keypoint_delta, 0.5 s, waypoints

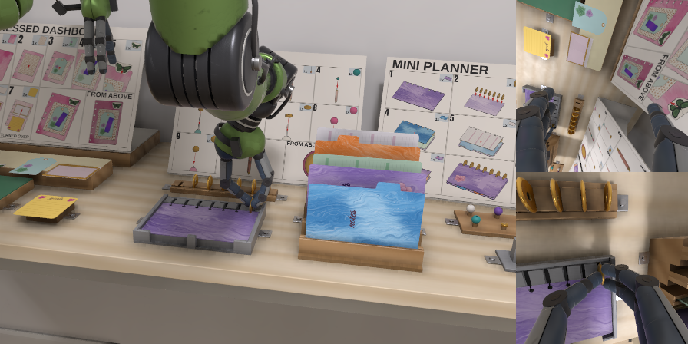R -2 393 903, 20 98 5, 97 -19 -13, 0, tips 0 -7 144, 12 8 146, -12 7 146. L -318 188 1128, 8 100 -3, -5 3 100, 126, tips 0 75 145, 12 -74 147, -12 -74 147. Base. Camera 434, 1 35 94, 100 -3 0

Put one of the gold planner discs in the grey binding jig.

R500518499500499500500499500t500527483i500477488m500478488 L500500499 B500500500
